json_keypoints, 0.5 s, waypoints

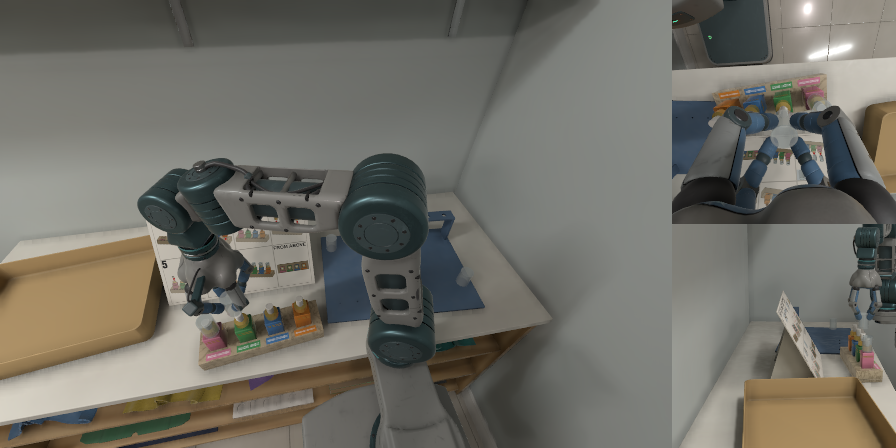R 354 315 211, 0 0 -100, 75 66 0, 29, tips 0 -23 157, 24 0 157, 0 25 157, -24 0 157. Base. Camera 21 149 717, 71 -13 -70, -18 -98 0
{"arm": {"points": [354.3, 315.8, 330.7, 336.0, 298.9, 210.7, 372.8, 331.6, 210.6], "thumb": [0.0, -23.2, 157.1], "index": [23.9, 0.0, 157.2], "middle": [0.0, 25.1, 157.3], "ring": [-24.5, 0.0, 156.8]}, "base": [0.0, 0.0, 0.000]}

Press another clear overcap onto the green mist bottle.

{"arm": {"points": [354.2, 315.4, 325.5, 341.5, 304.0, 205.5, 367.3, 326.9, 205.6], "thumb": [0.0, -9.3, 151.1], "index": [4.0, 0.0, 147.2], "middle": [0.0, 4.1, 147.3], "ring": [-4.6, 0.0, 147.0]}, "base": [0.2, 0.1, 0.000]}
